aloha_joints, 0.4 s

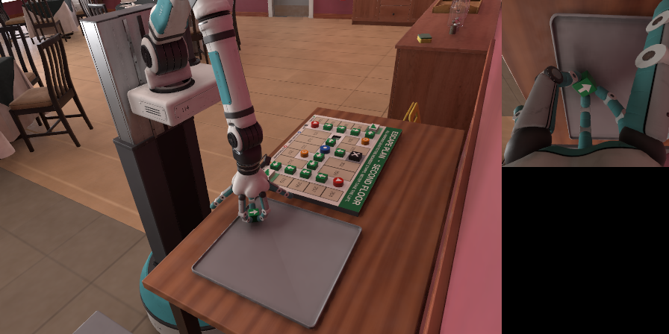R joints 16 40 125 0 16 30, 448 -110 30, 0 0 -100, 70 -72 0, 33, tips 0 -24 147, 112 -37 130, 15 20 147, -14 20 147, -112 -37 129. Torso joints 746. Base. Camera 956 -676 689, -55 63 -55, 78 61 -9
[0.278, 0.690, 2.174, 0.003, 0.279, 0.521, 0.21, 0.000, -0.024, 0.147, 0.112, -0.037, 0.130, 0.015, 0.020, 0.147, -0.014, 0.020, 0.147, -0.112, -0.037, 0.129, 0.746, 0.000, 0.000, 0.000]

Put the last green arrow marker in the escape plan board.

[0.277, 0.628, 2.195, 0.003, 0.319, 0.522, 0.10, 0.000, -0.016, 0.144, 0.110, -0.036, 0.132, 0.011, 0.016, 0.144, -0.009, 0.013, 0.145, -0.107, -0.035, 0.133, 0.746, 0.000, 0.000, 0.000]
